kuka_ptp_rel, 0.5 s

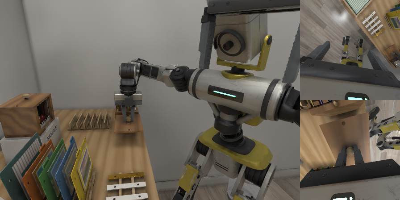R joints 50 91 -41 139 -82 96 -9, 270 -321 121, 0 0 -100, -84 54 0, 21. L joints 156 21 -125 78 -32 102 -136, 383 130 415, 0 0 -100, 0 -100 0, 110. Torso joints 337. Base. Camera 656 228 448, -64 -69 -33, -74 67 4

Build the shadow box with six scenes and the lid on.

R: PTP_REL {A1 6.05, A2 20.00, A3 -8.64, A4 -11.28, A5 6.39, A6 -5.54, A7 -27.42}
R: GRIP(0.1)
